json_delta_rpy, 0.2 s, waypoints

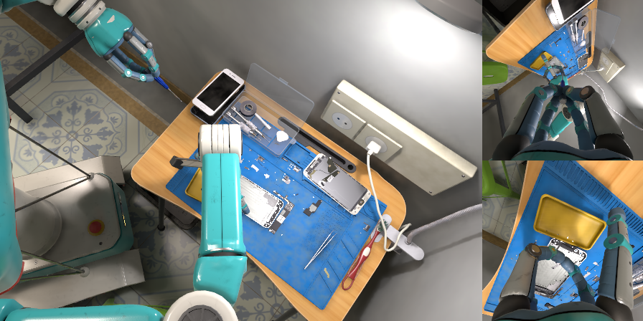R 534 -100 36, -1 0 -100, 92 40 -1, 0, tips 0 -5 111, 84 0 118, 0 5 111, -87 0 116. L 452 89 231, 50 -51 -70, 67 74 -5, 4, tips 0 8 123, 9 0 123, 0 -9 123, -10 0 124. Base. Camera 474 -329 785, 15 33 -93, 95 -30 5

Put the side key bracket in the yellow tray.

{"right": {"position": {"x": -8.8, "y": 6.2, "z": -0.6}, "rotation": {"roll": 0.5, "pitch": 0.3, "yaw": 8.5}, "thumb": {"thumb_x": 0.0, "thumb_y": 3.2, "thumb_z": -2.9}, "index": {"index_x": -0.1, "index_y": 0.0, "index_z": 0.1}, "middle": {"middle_x": 0.0, "middle_y": -3.9, "middle_z": -2.2}, "ring": {"ring_x": -0.5, "ring_y": 0.0, "ring_z": -0.5}}, "left": {"position": {"x": 0.1, "y": -0.1, "z": -0.3}, "grip": 0.00, "thumb": {"thumb_x": 0.0, "thumb_y": -8.6, "thumb_z": -4.7}, "index": {"index_x": -11.9, "index_y": 2.0, "index_z": -6.8}, "middle": {"middle_x": 1.0, "middle_y": 12.1, "middle_z": -6.8}, "ring": {"ring_x": 13.0, "ring_y": 2.0, "ring_z": -6.9}}}
